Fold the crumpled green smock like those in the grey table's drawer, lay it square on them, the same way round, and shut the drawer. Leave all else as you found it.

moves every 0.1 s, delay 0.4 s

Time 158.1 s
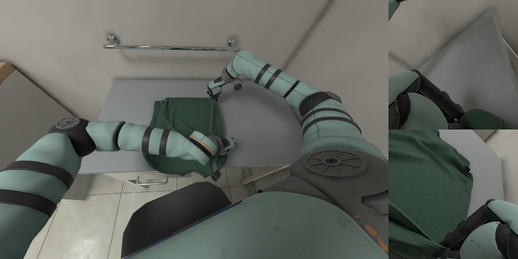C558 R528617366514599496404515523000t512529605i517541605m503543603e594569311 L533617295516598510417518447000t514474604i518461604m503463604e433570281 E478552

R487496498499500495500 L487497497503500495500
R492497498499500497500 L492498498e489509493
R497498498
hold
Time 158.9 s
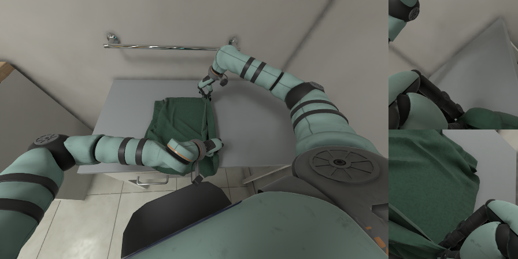C558 R519616365527596493407528522000t512529605i517541605m503543603e585567318 L524616294527595517420532449000t514473604i518461604m503463604e420577274 E478552

L499498498
R499498498
hold
hold
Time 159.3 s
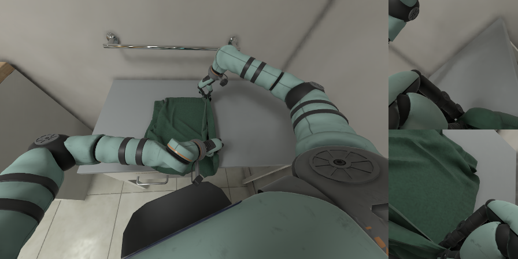C558 R519616365527596493407528522000t512529605i517541605m503543603e584567318 L524616294527595517420531449000t514473604i518461604m503463604e420577274 E478552

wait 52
R499499499 L498499498
R494501499500500497500 L494501498501500498500
R489503499499500494500 L490504497503500496500
R487503499499500493500 L487505497503500496500
R487503498499500492500 L486504497503500496500
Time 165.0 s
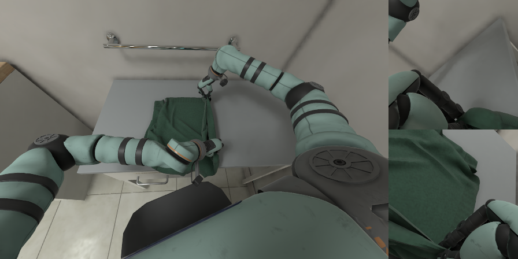C558 R519616365527596493407528522000t512529605i517541605m503543603e584567318 L524616294527595517420531449000t514473604i518461604m503463604e420577274 E478552

R488504498499500492500 L488504497503500496500
R488504498499500493500 L489505497503500496500
R490505499499500493500 L490507497502500496500
R492508499499500493500 L491508498502500496500
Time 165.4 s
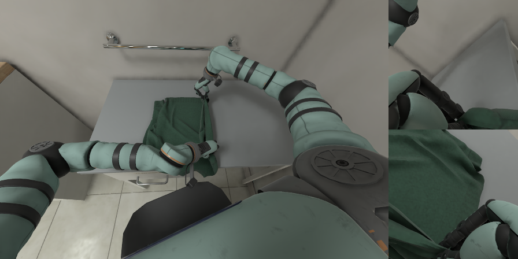C558 R515618365534594491409535522000t512529605i517541605m503543603e579567320 L520618293531593519421536450000t514473604i518461604m503463604e415581270 E478552

R492509498499500494500 L491508498502500497500
R492508498499500494500 L492509498502500497500
R492508498499500493500 L492509498502500497500
R493508498499500494500 L492508498502500497500
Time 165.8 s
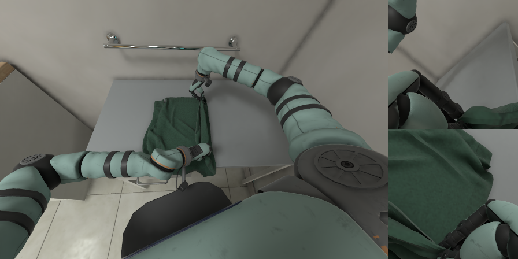C558 R511620365544589489414546521000t512529605i517541605m503543603e570567323 L516621293536590523424543452000t514473604i518461604m503463604e409587264 E478552

R495504499499500497500 L495505499502500498500
R498500499500500499500
hold
hold
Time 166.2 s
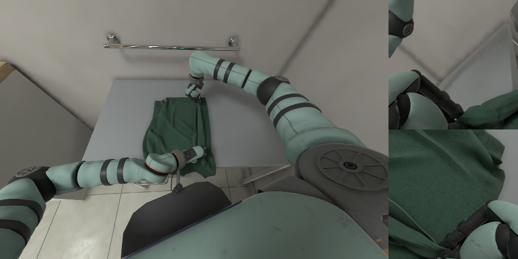C558 R508625365553584487419555520000t512529605i517541605m503543603e562568324 L513625292541588526426548453000t514473604i518461604m503463604e405591258 E478552

hold
hold
R501498499 L500498499
hold
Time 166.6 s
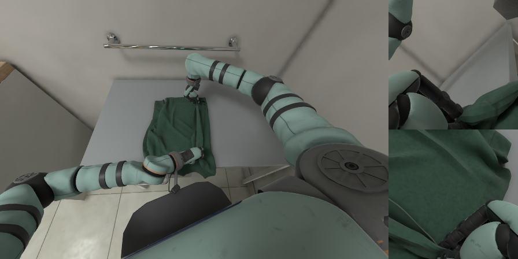C558 R507626365556582487420557520000t512529605i517541605m503543603e559569324 L511627293542586527427550454000t514473604i518461604m503463604e404593255 E478552

hold
hold
hold
hold
hold
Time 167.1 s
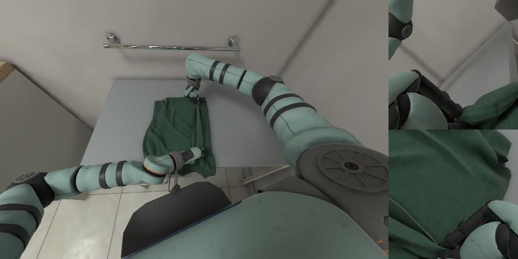C558 R507626365556582487420557520000t512529605i517541605m503543603e560569324 L512626293542587527427550454000t514473604i518461604m503463604e404593255 E478552

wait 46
R500500498 L502501499
R500502498 L503504499
R500503499499500499500 L504505498
R500503499 L503504498
R499501499500500500500 L501502499
R500499499
hold
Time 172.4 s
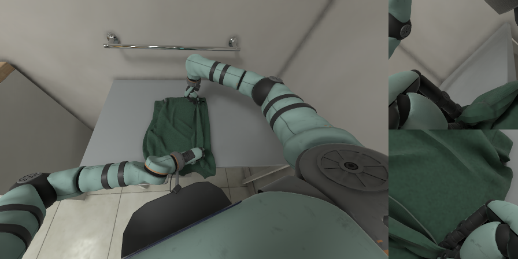C558 R507628365556582487420557520000t512529605i517541605m503543603e560569324 L513628292542586527427550454000t514473604i518461604m503463604e405594255 E478552

hold
hold
hold
Rt504527488i498484492m501497499 L500499500499500500500t501475489i498515492m501505497
R500498499501500501500t502510496i500499498m500507501 Lt500488496i500498500m500493501
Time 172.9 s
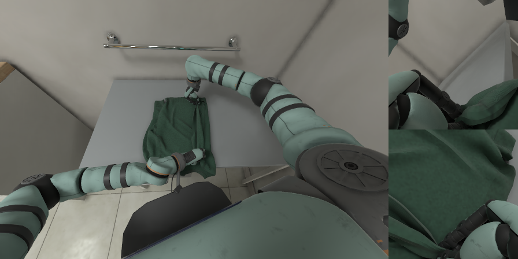C558 R507629365556582486421558519000t512529605i517541605m503543603e559570324 L513629292542587527427550454000t514473604i518461604m503463604e406595255 E478552

Rt501490500i500518501m500515502 Lt499505500i500481502m500479502
R500499499t501482500i500521500m500518501 Lt498511500i500477501m499476501
Rt501480500i499520499m500515501 Lt498515501i500478499m500479500
Rt500488500i500513499m500511500 Lt499510501i500489499m500490500
Rt500496500i500506500 Lt500504500m500497500
R499497498m500503500 L499498499
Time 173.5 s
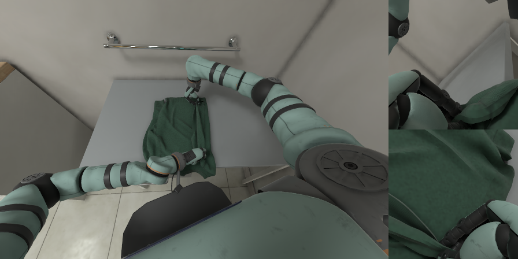C558 R507629365555582487420557520004t512530604i518545605m504549604e560570324 L513629293542587526427550454003t514471604i518457605m504456605e406595255 E478552

R497495498t500501500 L497496498i500501500
R495494499 L495494498
R494493499 L494493498
R495493498 L494493498
